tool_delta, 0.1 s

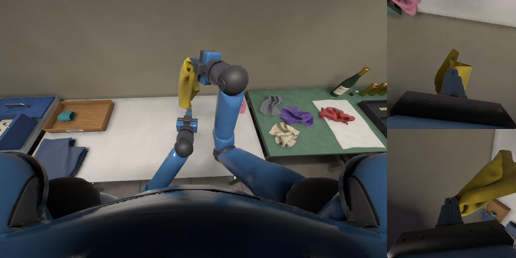R 7 296 466, -43 31 85, -10 92 -38, 3. L -22 533 410, 7 21 97, -100 0 7, 2. Base. Head 0 60. Camera 861, 0 87 50, 100 0 0

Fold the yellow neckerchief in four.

R503500499500501499502 L499504500500500503499 B500500500
